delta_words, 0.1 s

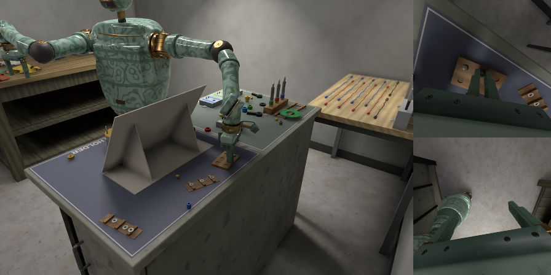R -954 354 1372, 0 100 0, -91 0 41, 110. L 90 556 888, 1 100 0, -35 1 -94, 10. Base. Camera 578, 0 46 89, 100 0 0

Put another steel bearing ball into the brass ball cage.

R right 0 L up 15 tipaway 0 close 10 B500500500
